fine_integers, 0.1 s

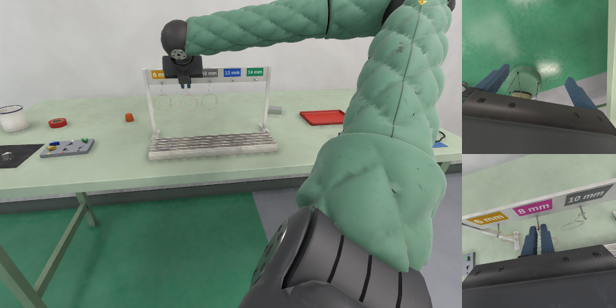R 599 -717 200, 42 -58 -70, -81 -59 0, 9. L 677 -73 162, 0 0 -100, 0 -100 0, 110. Camera 101 -85 407, 39 -76 -52, -89 -46 0
59904,-71725,19992,23256,-11861,9827,863,67742,-7293,16201,-31395,-3,33,11000

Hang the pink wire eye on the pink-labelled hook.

60219,-72183,19782,23247,-11867,9832,652,67736,-7312,16197,-31406,-2,19,11000
